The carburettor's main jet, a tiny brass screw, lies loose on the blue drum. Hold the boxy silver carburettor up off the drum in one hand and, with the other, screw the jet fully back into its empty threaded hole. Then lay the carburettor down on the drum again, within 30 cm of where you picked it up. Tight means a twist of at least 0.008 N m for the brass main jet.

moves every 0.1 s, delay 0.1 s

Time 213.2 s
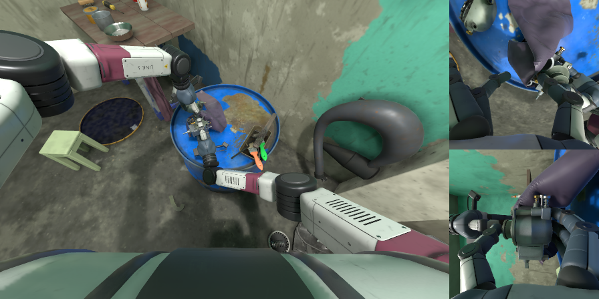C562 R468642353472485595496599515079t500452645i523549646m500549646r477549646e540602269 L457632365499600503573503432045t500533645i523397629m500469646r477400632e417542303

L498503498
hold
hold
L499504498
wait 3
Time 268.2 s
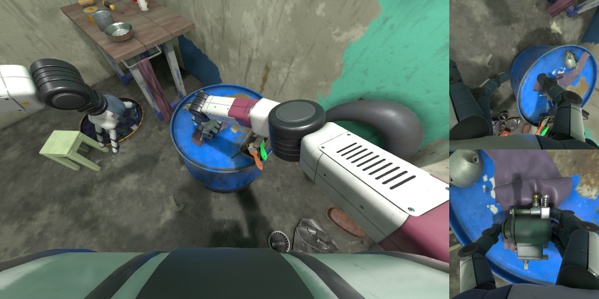C562 R474654362497594535594515468080t500450645i523549646m500548647r477548646e531567294 L411609332493594533548474584045t500532645i523397629m500469646r477400631e360527262

Rt500498500i500503500m500503500r500502500
Rt500498500i500504500m500504500r500503500
Rt500495500i500505500m500505500r500505500
Rt500487499i500511500m500511500r500511500
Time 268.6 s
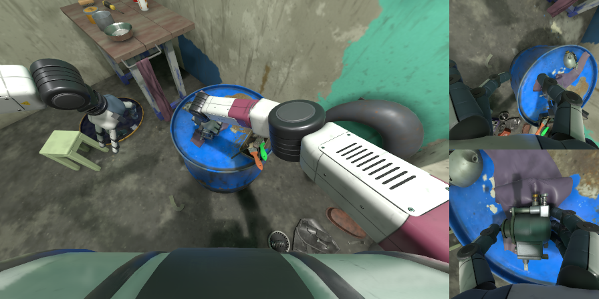C562 R474654362497594535594515468088t500447645i523552646m500552647r477552646e531567294 L411609332493594533548474584045t500532645i523397629m500469646r477400631e360527262

Ri500509500m500508500
Rt500493500
Rt500498500r500502500
Rm500501500
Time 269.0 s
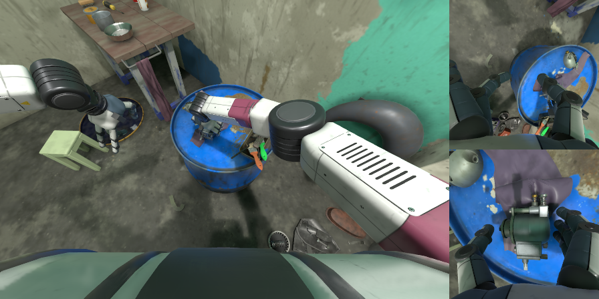C562 R474654362496594535594515468105t500437645i523561646m500560647r477561646e531567294 L411609332493594533548474584045t500532645i523397629m500469646r477400631e360527262

hold
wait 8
R500498499
R500492497
R501487496
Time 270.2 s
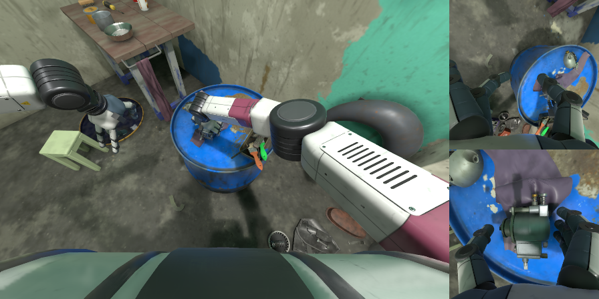C562 R474653362496594535594515468106t500437645i523561646m500561647r477561646e532566295 L411609332493594533548474584045t500532645i523397629m500469646r477400631e360527262

R501485495
R500485494
R500483494
R501480492
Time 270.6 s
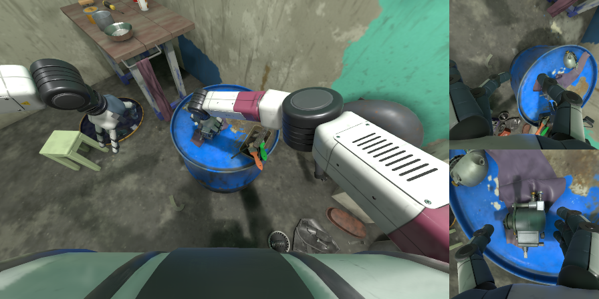C562 R474646359496593535594515468106t500437645i523561646m500561647r477561646e538561298 L411609332493594533548474584045t500532645i523397629m500469646r477400631e360527262

R501474490
R501470489
R501469489
R501472490
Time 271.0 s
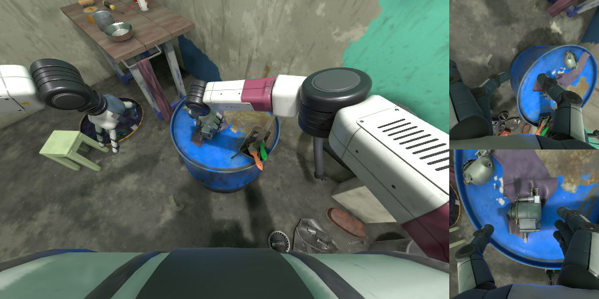C562 R475634355496593536594516469106t500437645i523561646m500561647r477561646e545553302 L411609332493594533548474584045t500532645i523397629m500469646r477400631e360527262

R501479492
R501486494
hold
hold
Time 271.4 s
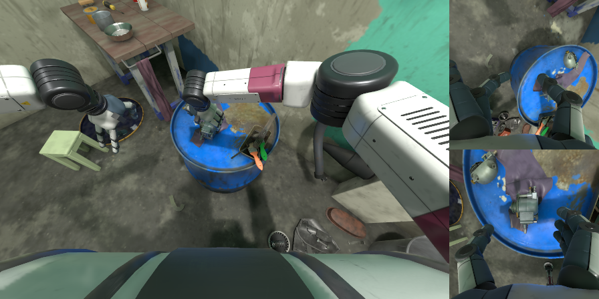C562 R475627352496594535594516468106t500437645i523561646m500561647r477561646e548549303 L411609332493594533548474584045t500532645i523397629m500469646r477400631e360527262

hold
hold
R507492494500498500500
R515485487500496500500
R522478481500494500500
